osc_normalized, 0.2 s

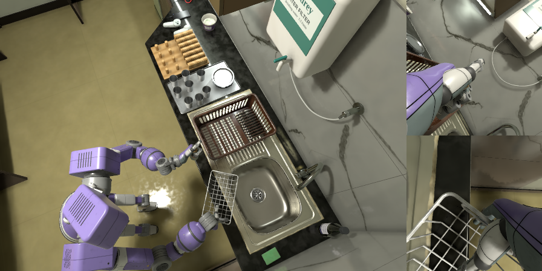R 585 -61 863, 25 62 -75, -12 -75 -66, 82, tips 15 -2 125, 21 96 126, 4 95 125, -13 96 121. L 557 210 1120, 94 -35 5, -35 -94 -5, 0, tips 68 -93 80, 22 -39 60, 5 -38 52, -12 -36 49. Base. Camera 537 -127 2293, 1 35 -94, 100 -9 -2

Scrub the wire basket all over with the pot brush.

[-0.012, -0.025, 0.027, 0.000, 0.000, 0.000, -0.72, 0.000, 0.000, 0.000, 0.000, 0.000, 0.000, 0.000, 0.000, 0.000, 0.000, 0.000, 0.000, 0.000, 0.000, 0.000, 0.000, 0.000, 0.000, 1.00, 0.000, 0.000, 0.000, 0.000, 0.000, 0.000, 0.000, 0.000, 0.000, 0.000, 0.000, 0.000, 0.000, 0.000, 0.000]
